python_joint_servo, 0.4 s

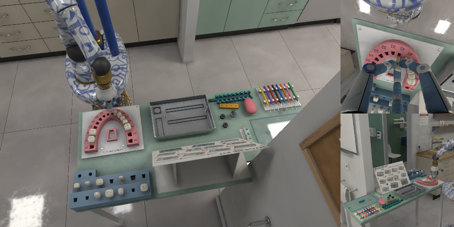R joints -4 -2 21 138 -10 42 -37, 334 96 104, 10 -10 -99, 34 94 -6, 10, tips 0 -13 146, 12 7 146, -11 6 146. Torso joints 541. Base. Camera 944 253 1030, -48 11 -87, 21 98 0
arm.servo_j([-0.072, -0.042, 0.374, 2.407, -0.180, 0.732, -0.648])
arm.gripper.move(0.010)
arm.move_thumb(0.000, -0.013, 0.146)
arm.move_index(0.012, 0.007, 0.146)
arm.move_middle(-0.011, 0.006, 0.146)
torso.move(0.541)
base.move(0.000, 0.000, 0.000)

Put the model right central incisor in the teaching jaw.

arm.servo_j([-0.071, -0.022, 0.374, 2.417, -0.191, 0.703, -0.638])
arm.gripper.move(0.000)
arm.move_thumb(0.000, -0.005, 0.142)
arm.move_index(-0.001, 0.000, 0.139)
arm.move_middle(0.002, 0.000, 0.139)
